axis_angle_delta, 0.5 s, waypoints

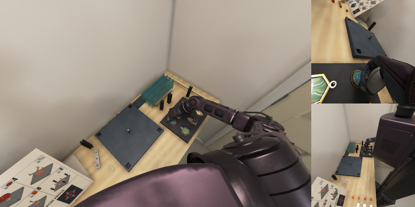R 365 -219 881, 0 0 -100, 25 97 1, 0, tips 14 34 89, 17 41 90, 5 37 56, -8 34 51, -17 33 46. Base. Camera 112 -25 1554, 50 -17 -85, -33 -95 0

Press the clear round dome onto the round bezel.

position: -0.1 -0.1 -1.6; rotation: -0.88 0.47 -0.07 0.4; thumb: 0.5 2.2 -1.6; index: 0.4 -1.9 -1.6; middle: 0.0 0.1 -0.4; ring: -0.1 0.1 -0.3; little: 0.0 0.1 -0.2
base: 0.0 0.0 0.0
